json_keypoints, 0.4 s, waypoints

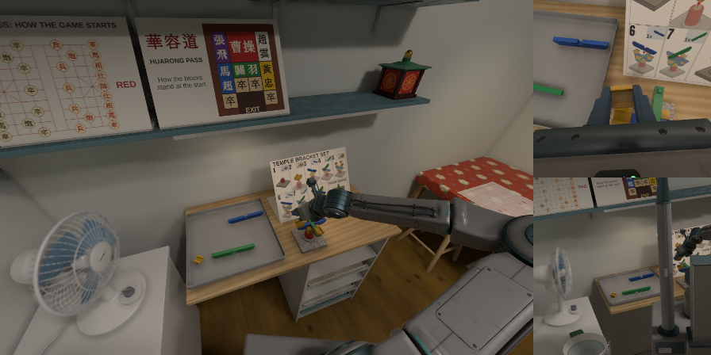R 547 63 181, 54 40 -74, 60 -80 0, 27. Base. Camera 10 155 746, 80 5 -60, 6 -100 0
{"arm": {"points": [481.9, 15.0, 269.6, 532.9, 82.3, 181.0, 561.1, 44.2, 181.0]}, "base": [0.0, 0.0, 0.000]}

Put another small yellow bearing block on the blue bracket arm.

{"arm": {"points": [488.7, -59.3, 269.9, 554.4, -9.0, 181.0, 570.0, -43.1, 181.1]}, "base": [0.1, 0.0, 0.000]}
